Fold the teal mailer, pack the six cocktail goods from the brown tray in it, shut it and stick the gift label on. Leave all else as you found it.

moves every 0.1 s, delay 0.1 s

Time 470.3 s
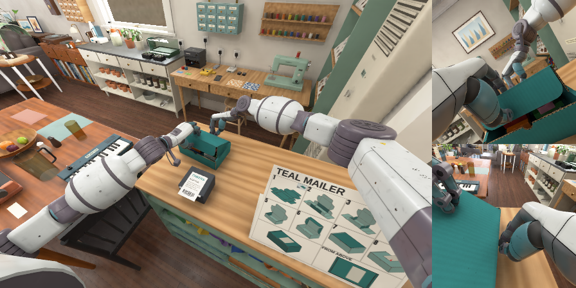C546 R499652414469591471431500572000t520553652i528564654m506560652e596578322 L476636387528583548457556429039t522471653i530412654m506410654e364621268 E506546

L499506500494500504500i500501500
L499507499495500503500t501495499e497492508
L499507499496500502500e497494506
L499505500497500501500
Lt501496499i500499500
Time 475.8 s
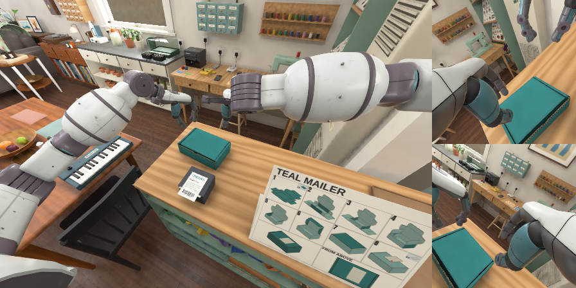C546 R511596377488597522511479597038t521529654i530587655m506587655e625532309 L471612396519598497422513439033t522470653i530417655m506416654e368598301 E506546

L491477521501513490500t500496500i500505500m500505500
L493482517501510493500t500496500i500505500m500505500
L496490510501506496500t500496500i500505500m500505500
Lt500496500i500505500m500505500
Lt499496500i500506500m500505500
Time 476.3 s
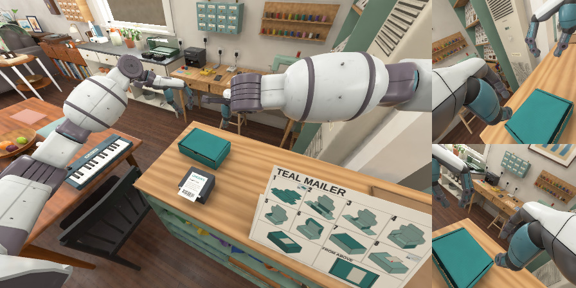C546 R511596377488597522511479597038t521529654i530587655m506587655e625532308 L468603404531595494415525454020t522465653i530425655m506424654e374597308 E506546

Lt499496500i500506500m500505500
Lt500496500i500506500m500505500
Lt500495500i500506500m500505500
Lt500495500i500505500m500505500
L500500500t500495500m500505500
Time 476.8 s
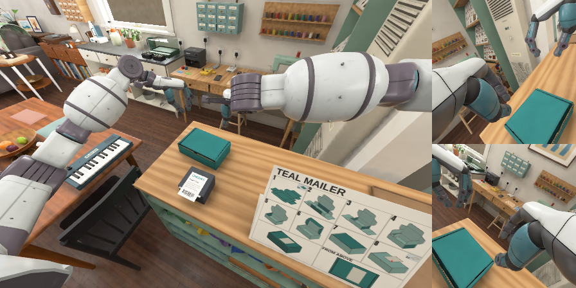C546 R511596377488597522511479597038t521529654i530587655m506587655e625532309 L468603404531595494415525454006t521459653i530433655m506431655e374597308 E506546

Lt500495500
Lt500495500 B498503496
Lt500495500 B494508491
Lt500495500 B490514485
Lt500495498i499504498m500502499 B487518481
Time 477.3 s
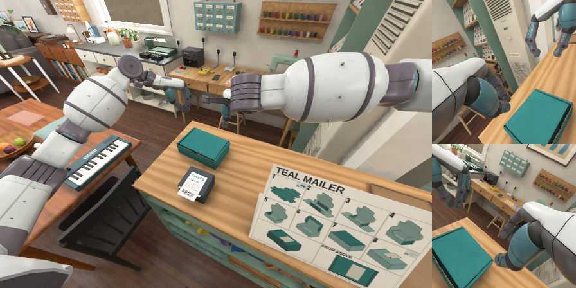C546 R511596377488597522511480597038t521529654i530587655m506587655e625532309 L468603404531595493415524454000t521452653i530435655m506436655e374597307 E506546

Lt502484494i499512495m500506497 B485522476
Lt503473488i499519491m501509495 B482526472
Lt505468485i499522489m501510495 B480530468
Lm501508496 B478533465
Li495519490 B476535462
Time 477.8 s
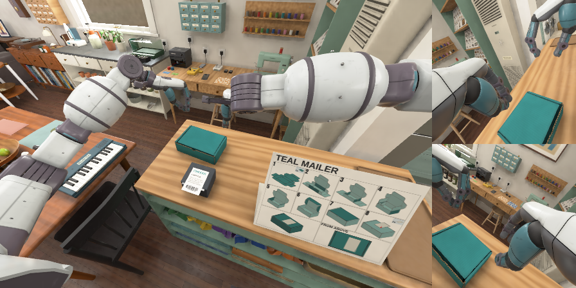C546 R511596377488597522511479597038t521529654i530587655m506587655e626532311 L468603404531595494415525454000t521446651i532438654m506440653e374597307 E506546

Li497521490 B475537460
B474538458
B474539457
B474539457
B474539458
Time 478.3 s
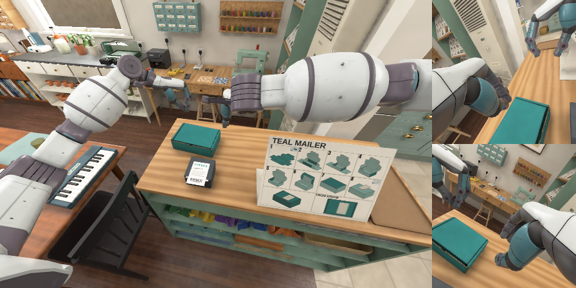C546 R511596377488597522511479597038t521529654i530587655m506587655e626532312 L468603404531595494415525454000t521446651i532438654m507439653e375597307 E506546

B474538459
B475536461
B477534464
B479531467
B482527470
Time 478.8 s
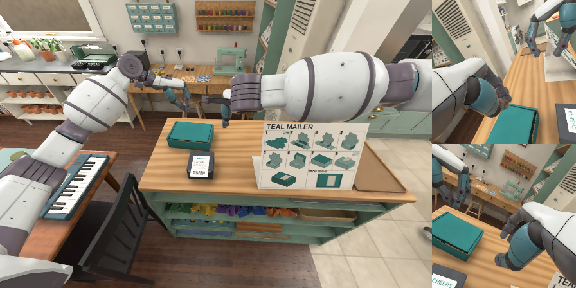C546 R511596378488597522511479597038t521529654i530587655m506587655e626532312 L468603404531595494415525454000t521446651i532438654m507439653e375597308 E506546

B484523474
B487519479
B490514484
B493510489
hold
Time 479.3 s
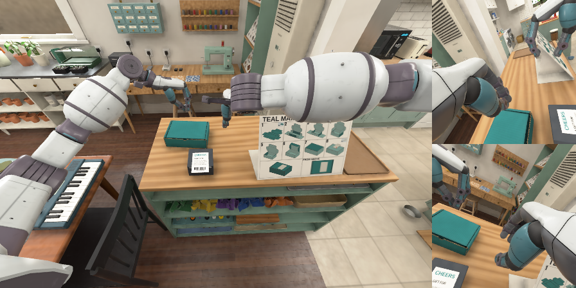C546 R511596377488597522511479597038t521529654i530587655m506587655e626532310 L468603404531595494415525454000t521446651i532438654m507439653e375597308 E506546

hold
hold
hold
hold
hold
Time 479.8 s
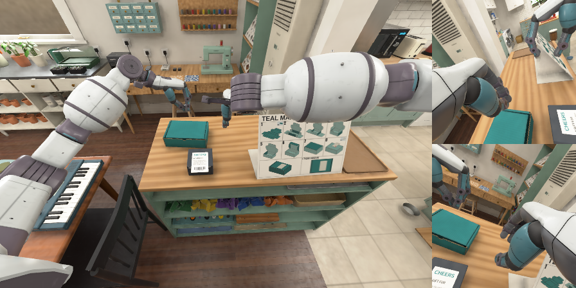C546 R511596377488597522511479597038t521529654i530587655m506587655e625532308 L468603404531595494415525454000t521446651i532438654m507439653e374597307 E506546

hold
hold
hold
hold
hold
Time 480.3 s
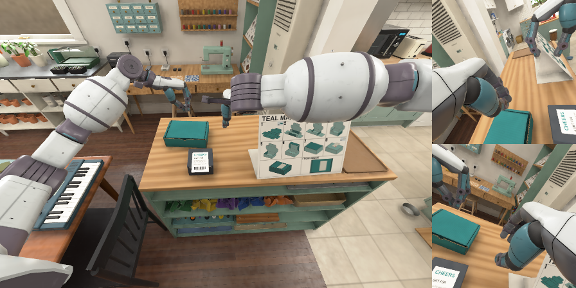C546 R511596377488597522511479597038t521529654i530587655m506587655e625532308 L468603404531595494415525454000t521446651i532438654m507439653e374597308 E506546

hold
Rt500495501i501507502m500503501
Rt500482502i502520503m501515502
Rt500471501i503535501m502530502
Rt501467498i503534497m503531501
Rt500474496i502522496m502529498
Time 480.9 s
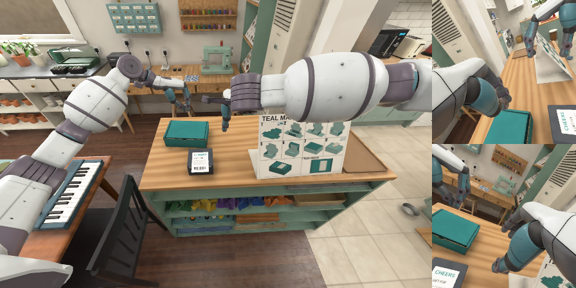C546 R511596377488597522511479597084t521507656i532615658m507608657e625532309 L468603404531595494415525454000t521446651i532438654m507439653e374597308 E506546

hold
Rt500493498m501509498
hold
hold
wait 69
R495510492506498500500t500508502i500496501m500497500 L494502505
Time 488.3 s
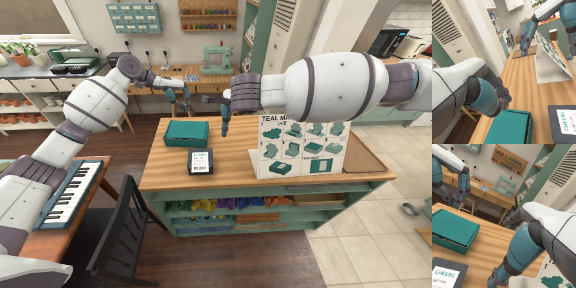C546 R511596377488597522511479597119t521486652i533629654m509630655e625532309 L468603404531595494415525454000t521446651i532438654m507439653e374597308 E506546

R491520484513497500500t500512502i500492501m500494500 L487505510
R488527478516496500500t500514502i500490501m500491500 L482507513499499498500
R486526477518495500500t500512500i500490500m500490500e496530504 L479507516499499497500
R486526475518495500500t500510500i500490500m500489500e493532505 L476508518499498496500
R487526474518495500500t500509500i500490500m500489500e492535505 L474509520499498496500
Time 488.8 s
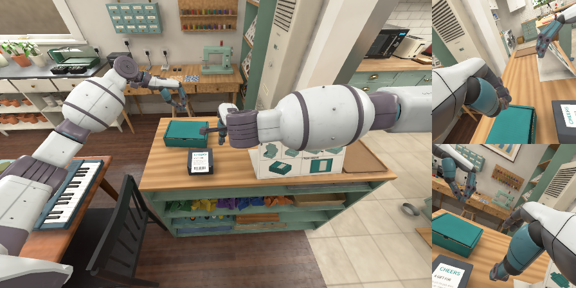C546 R506605370487590541505459591098t522501654i533618655m509621655e625543310 L461605409533594493416526453000t521446651i532438654m507439653e374597308 E506546

R487526473518495501500t500509500i500490500m500489500e490538504 L474511520498498496500
R487524473518495501500t500510500i500490500m500489500e488538504 L474509520499497495500
R488524472518495500500t500509500i500490500m500489500e486537503 L474509520499497495500
R488525471518495500500t500508500i500490500m500489500e485538503 L474512519498498496500
R488522471518495501500t500508500i500489500m500489500e486541499 L474508520499498496500
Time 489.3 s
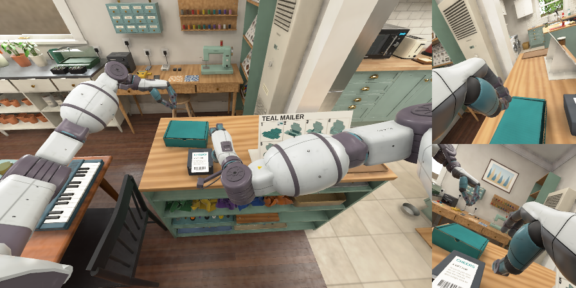C546 R499617357482573566498432574067t522515654i533602655m509604655e619562312 L448611420542590492420532449000t521446651i532438654m507439653e377598309 E506546

R488523472517495501500t500508500i500489500m500489500e492552490 L474510520499497496500
R488526473518495500500t500509500i500494500m500493500e497562480 L476510518499497496500
R489528475518495500500t500502500i500495500m500495500e498563474 L478508516499498496500
R489530479518495501500t500503500m500496500e496555475 L481506514
R488532484517495501500t500503499i500496499m500498499e493548477 L485506512500499499500
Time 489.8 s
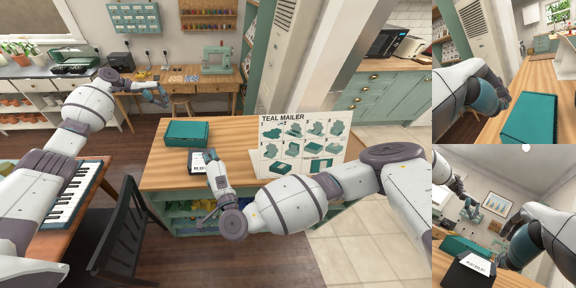C546 R493628344476549584492413548043t522527654i533589655m509590655e615589306 L436615430550586491425537445000t521446651i532438654m507439653e381596314 E506546

R489531490513496501500t500511498i500494499m500495499e493539479 L488504510
R491529495508497500500t500501500i500499500m500499500e492528486 L490504507
R493522499504498500500t500499500i500502500e492516494 L495501504500500501500
R495517501e492509498
R498509501 L500500500
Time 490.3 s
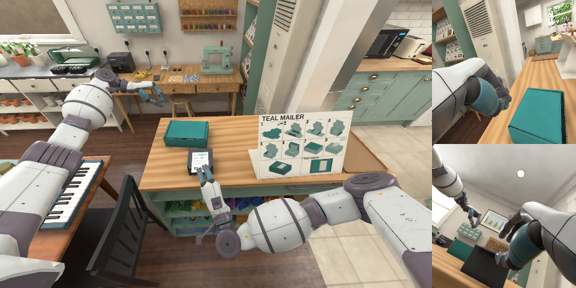C546 R487642340471531591490405530035t522531653i533585655m509586654e611607297 L430617435551586491426538444000t521446651i532438654m507439653e384592318 E506546

R500503500500500500500
hold
R500500500
R499500502t500501500i500499500m500498500
R497502509t500504500i500496500m500497500
